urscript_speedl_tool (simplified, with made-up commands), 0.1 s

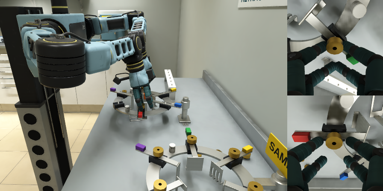R 7 320 683, 24 97 -1, 1 0 100, 35, tips 19 -26 131, 19 25 131, -19 23 130, -19 -22 130. L 9 322 914, 17 97 17, -71 0 71, 17, tips 20 16 130, 19 -18 131, -19 -4 126, -19 5 126. Base. Camera 452, 0 39 92, 100 0 0

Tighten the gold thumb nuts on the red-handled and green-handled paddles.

right: speedl(in_tool([0.004, 0.034, -0.010, -0.54, 0.00, -2.13]), a=5)
right: rq_move(177)
right: set_thumb([0.000, 0.000, 0.000])
right: set_index([0.000, 0.000, 0.000])
right: set_middle([0.000, 0.000, 0.000])
right: set_ring([0.000, 0.000, 0.000])
left: speedl(in_tool([0.000, 0.000, 0.000, 0.00, 0.00, 0.00]), a=5)
left: rq_move(248)
left: set_thumb([0.000, 0.000, 0.000])
left: set_index([0.000, 0.000, 0.000])
left: set_middle([0.000, 0.000, 0.000])
left: set_ring([0.000, 0.000, 0.000])
set_base([0.000, 0.000, 0.00])
